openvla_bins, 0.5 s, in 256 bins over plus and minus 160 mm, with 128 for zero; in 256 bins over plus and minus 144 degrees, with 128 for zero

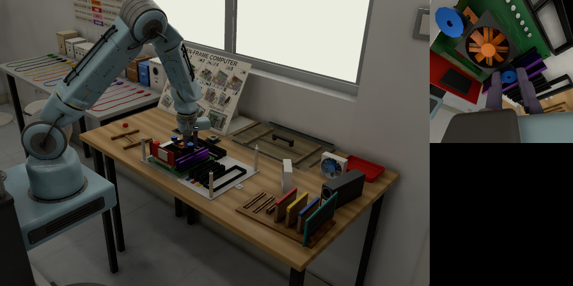R -94 3 1423, -1 89 46, 95 -14 28, 22. Base. Camera 742, 0 -89 -46

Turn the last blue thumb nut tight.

128 127 129 128 131 129 41 128 128 128
